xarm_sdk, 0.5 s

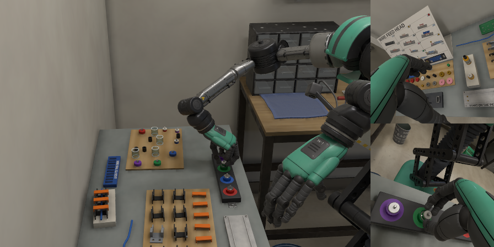R 380 -355 49, -3 -5 -100, -80 59 -1, 13, tips 14 32 124, 24 62 125, 6 59 125, -10 43 57, -22 42 52. L 564 191 321, 0 0 -100, -100 0 0, 96, tips 15 12 123, 21 -106 124, 4 -106 125, -13 -107 122, -28 -104 102. Base. Camera 1029 693 827, -39 -79 -47, -90 44 0
right.set_servo_cartesian([379.5, -354.6, 49.3, -179.6, -3.2, -126.5])
right.set_gripper_position(119)
right.move_thumb(14.2, 32.2, 124.1)
right.move_index(24.1, 62.3, 125.4)
right.move_middle(6.3, 59.0, 125.0)
right.move_ring(-10.5, 42.7, 57.3)
right.move_little(-22.1, 41.6, 51.9)
left.set_servo_cartesian([564.4, 191.4, 321.4, 179.9, -0.1, -90.0])
left.set_gripper_position(850)
left.move_thumb(15.1, 12.0, 123.1)
left.move_index(21.1, -105.7, 124.2)
left.move_middle(4.0, -106.2, 125.3)
left.move_ring(-12.5, -106.9, 121.5)
left.move_little(-28.1, -104.4, 102.2)
base.move(0.0, 0.0, 0.0)

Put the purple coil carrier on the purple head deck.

right.set_servo_cartesian([381.7, -401.6, 82.3, -180.2, -2.6, -112.8])
right.set_gripper_position(162)
right.move_thumb(14.7, 30.0, 124.1)
right.move_index(24.1, 63.5, 125.5)
right.move_middle(6.3, 63.5, 125.0)
right.move_ring(-10.4, 41.6, 61.7)
right.move_little(-21.3, 40.6, 55.7)
left.set_servo_cartesian([564.4, 191.5, 321.4, 179.9, -0.1, -90.0])
base.move(0.1, -0.1, 0.0)
